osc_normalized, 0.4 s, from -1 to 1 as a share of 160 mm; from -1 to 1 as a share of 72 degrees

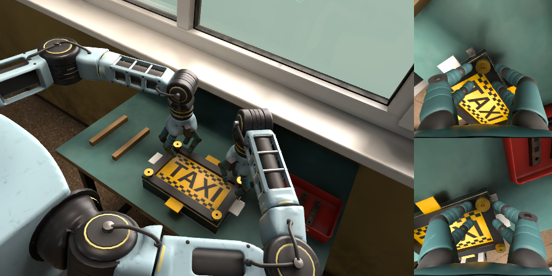R 462 -284 81, 0 0 -100, -32 -95 0, 35, tips 18 -26 131, 19 26 131, -19 25 131, -19 -25 131. L 468 -83 81, 0 0 -100, 85 -52 0, 36, tips 18 26 131, 19 -26 131, -19 -25 131, -19 25 131. Base. Camera -11 -420 731, 62 32 -72, 55 -83 10

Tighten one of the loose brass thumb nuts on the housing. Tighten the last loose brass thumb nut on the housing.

[0.028, -0.093, -0.001, 0.001, 0.001, 0.707, 0.37, 0.000, 0.000, 0.000, 0.000, 0.000, 0.000, 0.000, 0.000, 0.000, 0.000, 0.000, 0.000, 0.104, 0.008, 0.000, -0.001, 0.002, 0.707, 0.36, 0.000, 0.000, 0.000, 0.000, 0.000, 0.000, 0.000, 0.000, 0.000, 0.000, 0.000, 0.000, 0.000, 0.000, 0.000]
